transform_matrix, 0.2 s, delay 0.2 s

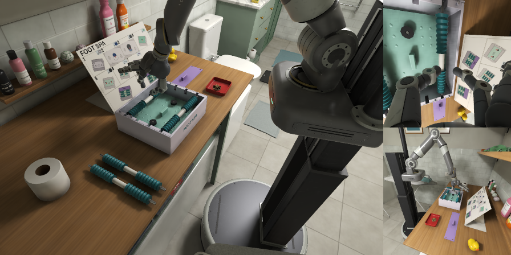R 619 -104 156, 35 -11 -93, 88 -30 37, 26, tips 0 -26 176, 30 124 157, 0 24 178, -30 124 157. Base. Camera 317 683 731, 10 -71 -69, -98 -19 6
matrix: 0.316 0.880 0.355 0.619 0.949 -0.297 -0.109 -0.104 0.009 0.371 -0.928 0.156; gripper: 0.026; thumb: 0.000 -0.026 0.176; index: 0.030 0.124 0.157; middle: 0.000 0.024 0.178; ring: -0.030 0.124 0.157
base: 0.000 0.000 0.000

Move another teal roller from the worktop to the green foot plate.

matrix: 0.043 0.946 0.322 0.613 0.999 -0.042 -0.009 -0.046 0.005 0.323 -0.947 0.177; gripper: 0.028; thumb: 0.000 -0.027 0.176; index: 0.030 0.125 0.157; middle: 0.000 0.025 0.179; ring: -0.030 0.125 0.156
